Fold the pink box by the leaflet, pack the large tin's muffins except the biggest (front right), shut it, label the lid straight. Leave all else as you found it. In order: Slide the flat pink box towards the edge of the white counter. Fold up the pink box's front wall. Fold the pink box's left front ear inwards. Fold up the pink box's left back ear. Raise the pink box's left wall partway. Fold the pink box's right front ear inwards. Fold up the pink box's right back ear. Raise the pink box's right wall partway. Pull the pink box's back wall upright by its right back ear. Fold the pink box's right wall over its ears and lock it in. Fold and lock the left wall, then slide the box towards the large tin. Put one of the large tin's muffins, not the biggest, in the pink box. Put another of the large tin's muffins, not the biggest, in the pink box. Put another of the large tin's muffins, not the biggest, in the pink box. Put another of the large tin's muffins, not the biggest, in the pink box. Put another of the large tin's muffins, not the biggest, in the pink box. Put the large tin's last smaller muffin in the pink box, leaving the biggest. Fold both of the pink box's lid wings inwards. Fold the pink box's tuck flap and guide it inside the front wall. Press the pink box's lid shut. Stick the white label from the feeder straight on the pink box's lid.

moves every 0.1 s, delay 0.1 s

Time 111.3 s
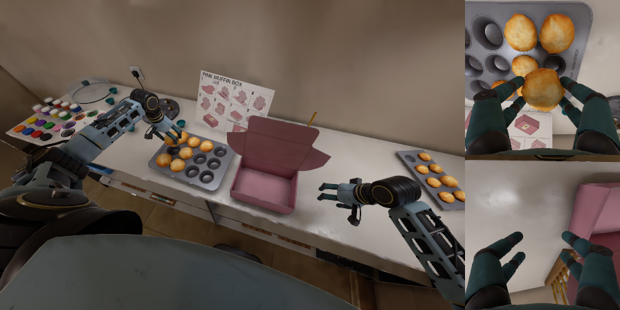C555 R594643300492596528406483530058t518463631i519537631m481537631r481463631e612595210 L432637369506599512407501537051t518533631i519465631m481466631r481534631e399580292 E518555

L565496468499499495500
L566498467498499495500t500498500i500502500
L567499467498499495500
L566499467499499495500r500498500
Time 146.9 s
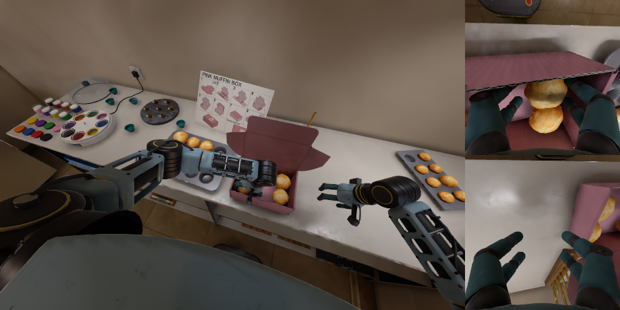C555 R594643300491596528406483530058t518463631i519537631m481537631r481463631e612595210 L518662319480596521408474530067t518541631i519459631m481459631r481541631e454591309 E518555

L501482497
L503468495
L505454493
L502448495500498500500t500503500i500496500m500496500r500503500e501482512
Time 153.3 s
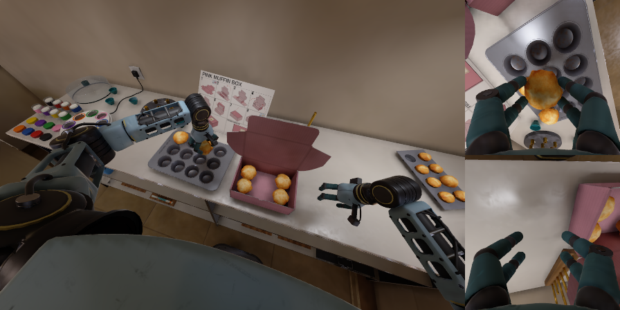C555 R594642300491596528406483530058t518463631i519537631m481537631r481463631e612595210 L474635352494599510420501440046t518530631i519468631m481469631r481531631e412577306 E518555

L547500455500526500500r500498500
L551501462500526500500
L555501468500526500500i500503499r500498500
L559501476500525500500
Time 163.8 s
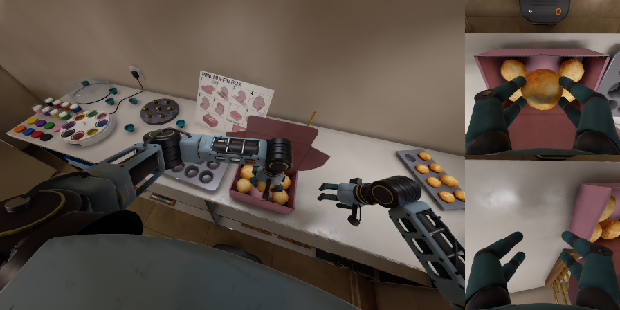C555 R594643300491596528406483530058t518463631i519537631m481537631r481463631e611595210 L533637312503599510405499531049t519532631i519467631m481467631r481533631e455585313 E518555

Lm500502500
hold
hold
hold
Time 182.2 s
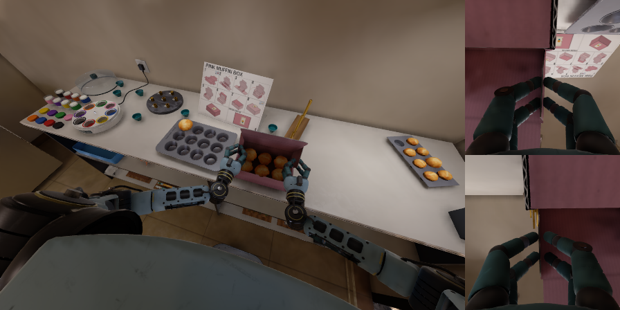C555 R566637334524508597403500524006t518487629i519509630m481511629r481487630e605601233 L509637352536507593407500536000t519508628i519493630m481493627r481507629e419608281 E518555

R499499494r500500499
R495498480
R490492467498500500500e508497486
R484479464493501502500e510494487
R479464470488503503500r500501500e509493493
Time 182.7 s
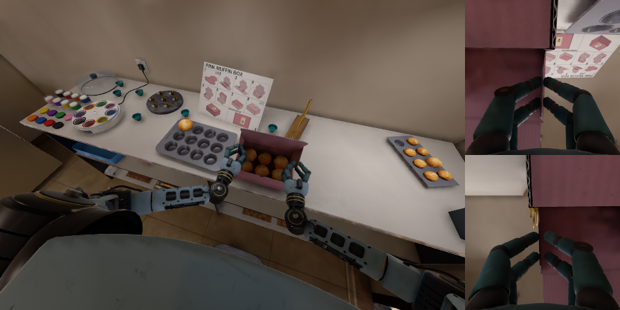C555 R565637329523509597403500524006t518488629i519510630m481511629r481487630e606600231 L509637352536507593407500536000t519508628i519493630m481493627r481507629e419608280 E518555

R474450480483504505500e504495504
R471441488480505506500t500498501i500506501m500503501r500498501e496499517
R469437494477504506500t500496501m500505502r500496501e488502531
R469437499476503507500t500496502i500506501m500505502
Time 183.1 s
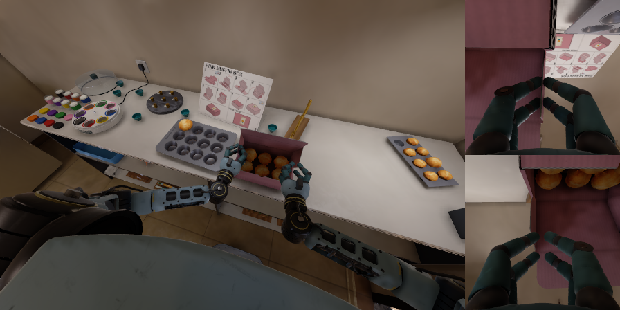C555 R558623321527526593404499528007t518488629i519511630m481511629r481487630e608599231 L509637352536507593407500536000t519508628i519493630m481493627r481507629e419608281 E518555

R469439505475501507500 Lt500498499
R472445513477500507500t500498501m500503501 Lm500501500
R480455526481499506500
R490470534487499504500i500501500
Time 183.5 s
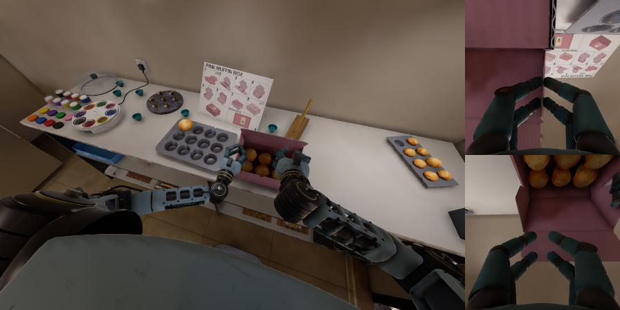C555 R548604322526551582405500531017t518484631i519516631m481516631r481484631e599600246 L509637352536507593407500536000t519508628i519493630m481492627r481507629e420608281 E518555

R499492532492499502500 Lm500502499
R503510523
R503522509498500501500
R501526496499500501500
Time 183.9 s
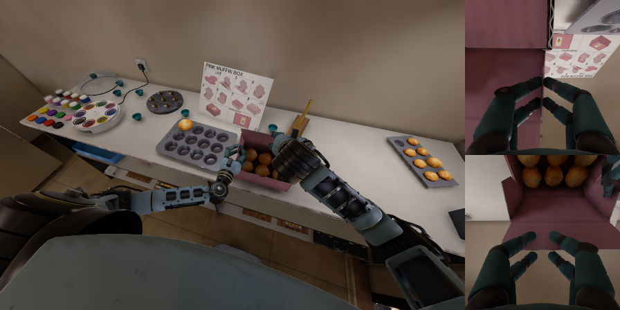C555 R546600333524562574405501530018t518483631i519517631m481517631r481484631e593598256 L509637352536508593407500536000t519508628i519493629m481492628r481507629e420608280 E518555

R497528486498500501500r500499500
R495530480496500501500r500499501
R495533480495500502500r500499501
R496535484494500502500 Lr500491496
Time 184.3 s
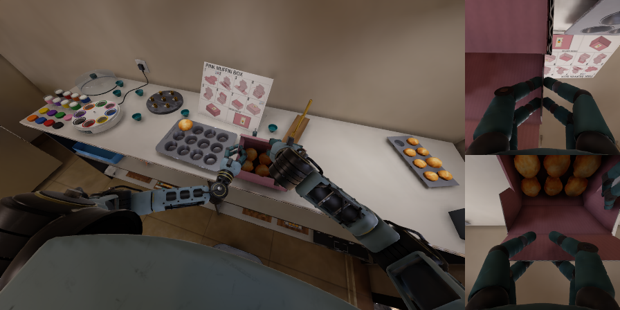C555 R545608330523564573405500530018t518483631i519517631m481517631r481483631e593600252 L509637352536508593407500537000t519508628i519493629m481492628r481506629e419608280 E518555

R498537491494500502500 Lm500503499
R500535497495500502500 L501499499500500500500
R501525499m500502501
hold
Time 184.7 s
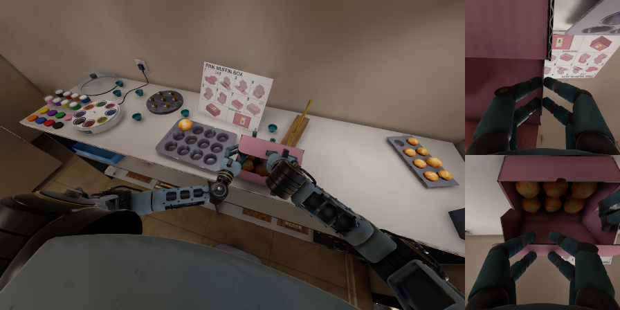C555 R544619327522569569405500530018t519483631i519517631m481516631r481483631e593603248 L509637352537508593407500537000t519508628i519493629m481492628r481506629e420608280 E518555

Rm500502501r500499500
R501501500499500500500 Lr500492497
R500500499
hold
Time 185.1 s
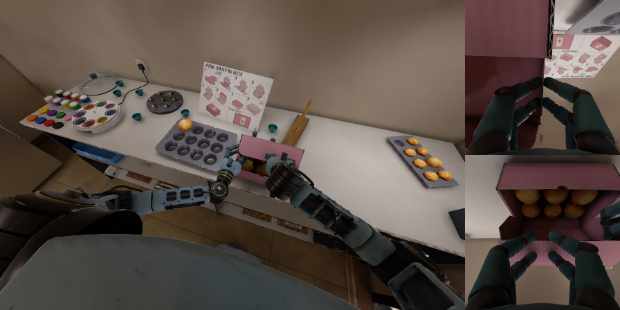C555 R544623327522570568405500530018t518483631i519517631m481517631r481483631e593604247 L509637352537508593407500537000t519508628i519494629m481492628r481506629e420608280 E518555

Li500509496
R501500499 Li500508496
Lt500499500i500504499m500501500r500496499
Lt500501500i500499500m500499500r500501500
Lt500503500i500497500m500497500r500503500
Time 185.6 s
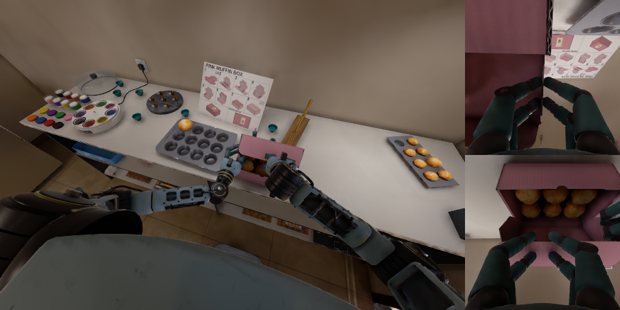C555 R544623327522570568405500530018t518483631i519517631m481518631r481482631e593604247 L509637352537508593407500537000t519509628i519493630m481491628r481507629e420608280 E518555

Lt500503500m500497500r500503500
Li500498500m500498500
L500500498m500501500
L495499488t500499500i500499500m500501500
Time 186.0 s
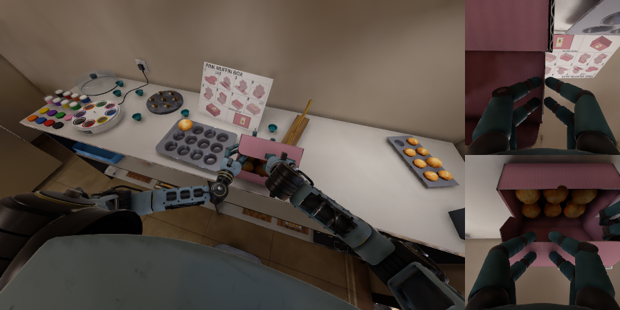C555 R544623327522570568405500530018t518483631i519517631m481518631r481482631e593604247 L509637352537508593407500537005t519511628i519491630m481489628r481510630e420608280 E518555

L489498474e486496493
Rm500499500 L481496469497499500500t500500501i500497500m500499500r500503500
L475494474493499500500t500503502i500494501m500496502r500505501
L468494487487498501500t500505502m500495502r500505501
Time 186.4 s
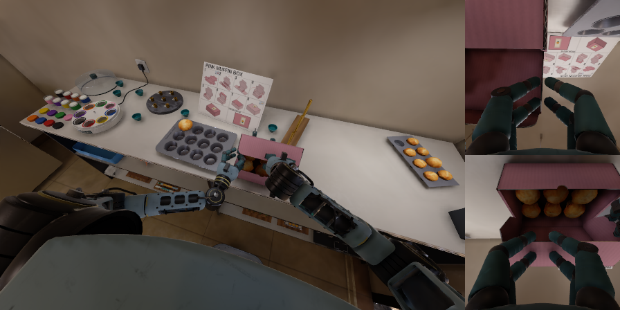C555 R544623327522570568405500530018t518483631i519517631m481519632r481482631e593604247 L504636344536511593407501536008t519512629i519488630m481489628r481512630e413606278 E518555

L463493499482497501500i500496501r500504501
Rm500498499 L463492509478497501500t500503501i500497501m500497502r500503501
L467491514477498501500t500502501m500497502
L476488518477500501500m500498501
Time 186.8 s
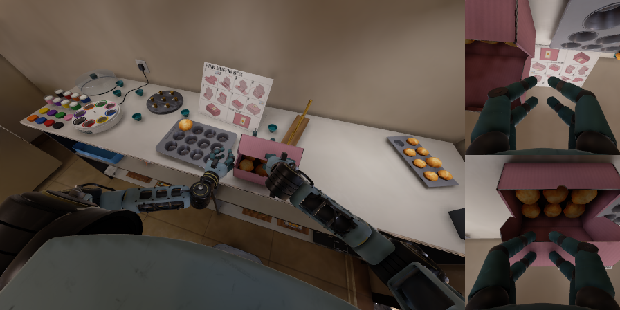C555 R544623327522570568405500530018t518483631i519517631m481518631r481482631e593604247 L494635345534529590406507533016t519516631i519484631m481485630r481516631e405599278 E518555

L486486521477501501500t500501500r500501500
L495484525476503500500t500501500r500501500
Rm500501500 L503483527476505500500
Rr500501500 L507482529476506500500
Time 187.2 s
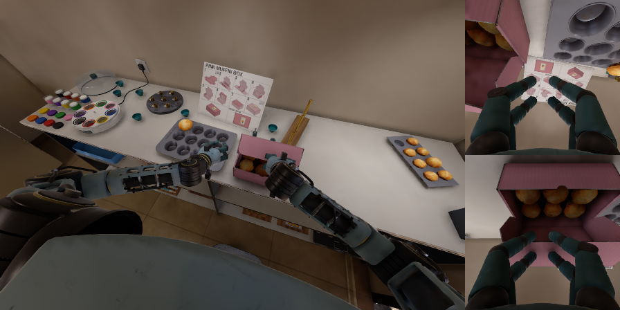C555 R544623327522570568405500530018t518483631i519517631m481517631r481482631e593604247 L489631352534551579406515531018t519517631i519483631m481483631r481517631e399589284 E518555

L510481529476506499500
L510481530476506499500
L511480530476506499500
L511480530476507499500
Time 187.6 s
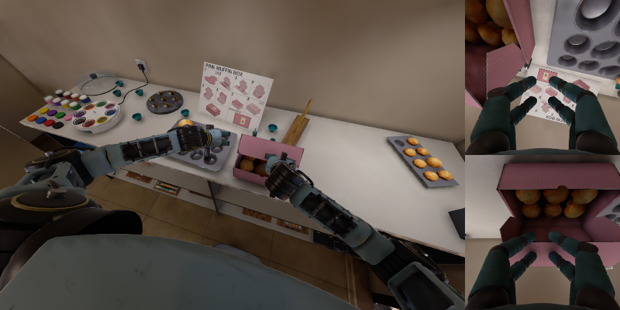C555 R544623327522570568405500530018t518483631i519517631m481518631r481483631e593604247 L491626362539570560408523532018t519517631i519483631m481483631r481517631e401583293 E518555

L511480530476507499500
L511481530476507499500
L511481530476506499500
L513481528477506499500
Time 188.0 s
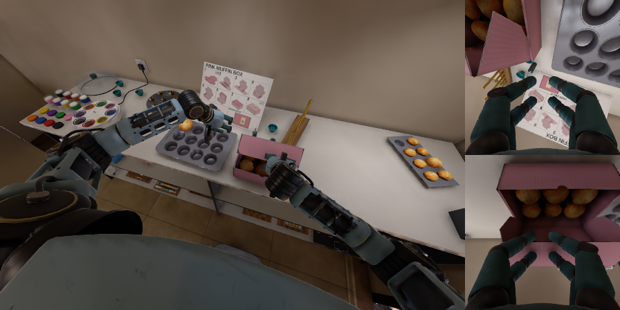C555 R544623327522570568405500530018t518483631i519517631m481518631r481483631e593604247 L494621372543583536411532531018t519517631i519483631m481483631r481517631e409580303 E518555

L514482527478506499500
L523486517481506499500
L534491506486504499500
R500504498 L546497493
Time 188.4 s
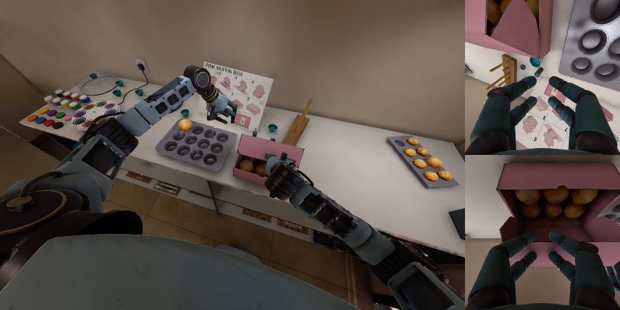C555 R544623326522570568405500530018t518483631i519517631m481518631r481483631e593604246 L501616380546588510413541528018t519517631i519483631m481483631r481517631e428576314 E518555

R500510497r500501501 L555502483e536499509
R499516495 L557505477499500500500e532502505
R499518495 L555507474e530504503
R499519494499499501500 L543510471e519507500
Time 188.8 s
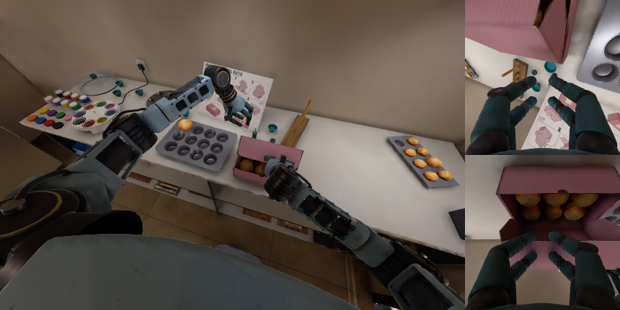C555 R544626326522570568405500530018t518483631i519517631m481518631r481483632e593604246 L517617375546589507413542527018t519517631i519483631m481483631r481517631e437576317 E518555

R499519495 L528514469
R499515496 L514517467
Rr500499500 L506519466
R499504499500500500500 L502515472
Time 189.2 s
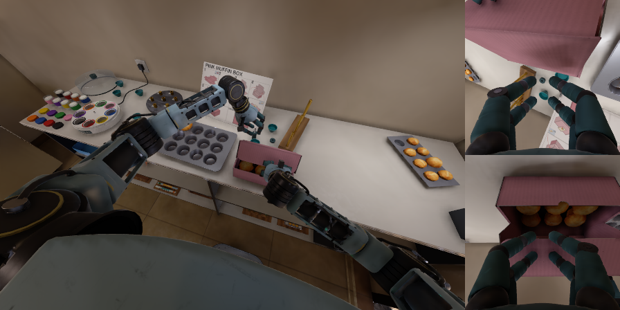C555 R543632324521571567405500530018t518483631i519517631m481518631r481484632e593605243 L526622364546589508413542527018t519517631i519483631m481483631r481517631e439580315 E518555

L500510483
Rr500498499 L500504492
hold
Rr500498500
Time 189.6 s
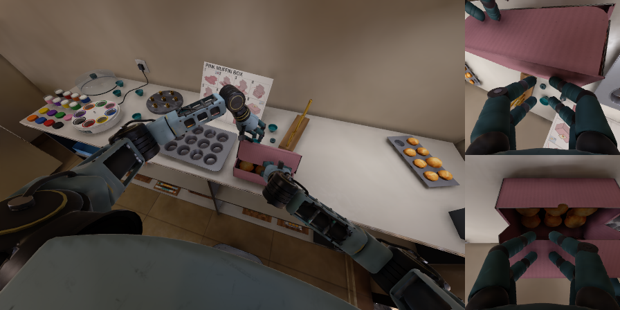C555 R543632324521571567405500530018t518483631i519517631m481518631r481483630e593605243 L527624360546589508414542527018t518517631i519483631m481483631r481517631e437582314 E518555

hold
R500502499m500500501 L500501497
R500510499 L499504494
R500519498 L497508490
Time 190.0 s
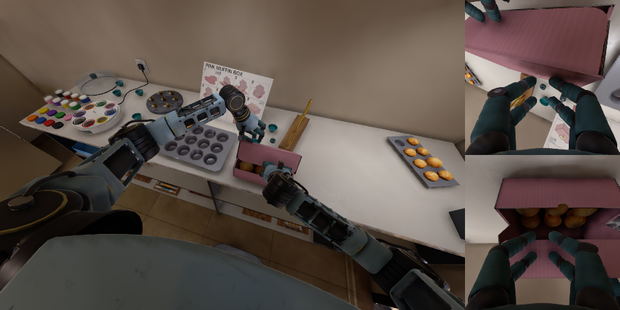C555 R543633324521571567405500530018t518483631i519517631m481517631r481483630e593605243 L527624360546589507414542527018t518517631i519483631m481483631r481517631e437582314 E518555

R500525497 L496513487
R500527496r500499501 L496516485
R499526494 L496518485
R498525493 L496519485t501501501
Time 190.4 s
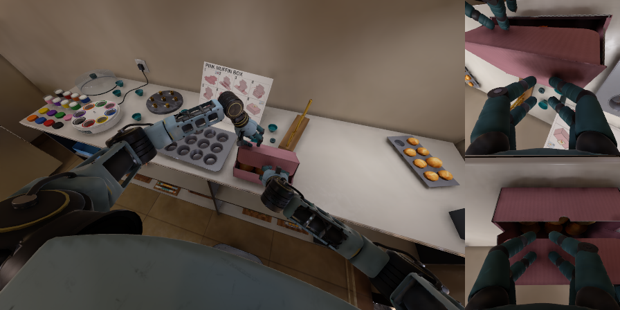C555 R543641324521571567405500530018t518483631i519517631m481517631r481482631e592607241 L525628356546589508414542527018t518517631i519483631m481483631r481517631e435584313 E518555

R497524491 L496521485
R497519487e501502493 L497521486t501502501
R499507479501500500500 L498515490
R505494471502500499500 L498510494
